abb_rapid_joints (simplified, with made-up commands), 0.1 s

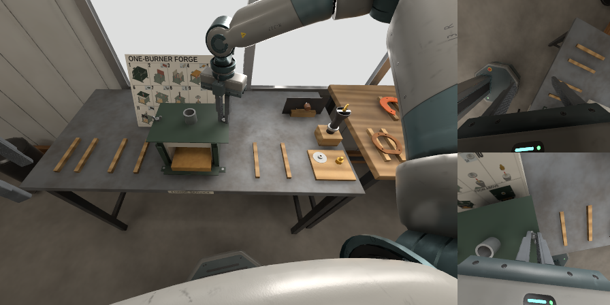R joints 113 22 -120 100 -71 67 102, 600 -87 912, 0 1 -100, -55 -83 -1, 14. L joints 103 79 -86 130 102 -101 -17, 412 414 986, 0 0 -100, 94 35 0, 96. Torso joints 633. Base. Camera 127 -12 1349, 59 -12 -80, -19 -98 0
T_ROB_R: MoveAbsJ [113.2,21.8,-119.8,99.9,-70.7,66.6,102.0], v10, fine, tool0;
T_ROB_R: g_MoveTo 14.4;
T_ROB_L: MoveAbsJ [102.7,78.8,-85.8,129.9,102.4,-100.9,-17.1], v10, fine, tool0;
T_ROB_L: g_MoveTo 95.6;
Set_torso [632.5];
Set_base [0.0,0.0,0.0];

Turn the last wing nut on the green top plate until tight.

T_ROB_R: MoveAbsJ [113.3,21.4,-120.1,99.5,-70.5,67.0,103.3], v20, fine, tool0;
T_ROB_R: g_MoveTo 46.4;
Set_base [-0.1,-0.1,0.0];
